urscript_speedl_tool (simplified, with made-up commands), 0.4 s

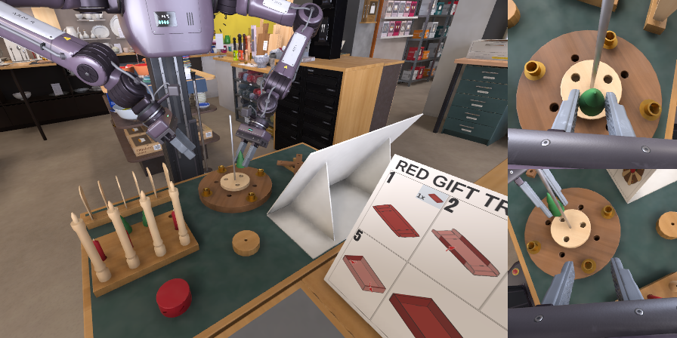R -186 291 617, 55 82 12, 20 1 -98, 44. L -53 386 720, -43 77 -47, -74 0 68, 30. Base. Camera 483, -1 50 87, 100 3 0

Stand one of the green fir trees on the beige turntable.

right: speedl(in_tool([-0.212, 0.095, -0.051, 0.12, 0.15, -0.17]), a=5)
right: rq_move(154)
left: speedl(in_tool([-0.008, 0.003, 0.019, 0.00, 0.00, 0.00]), a=5)
left: rq_move(255)
set_base([0.000, 0.000, 0.000])
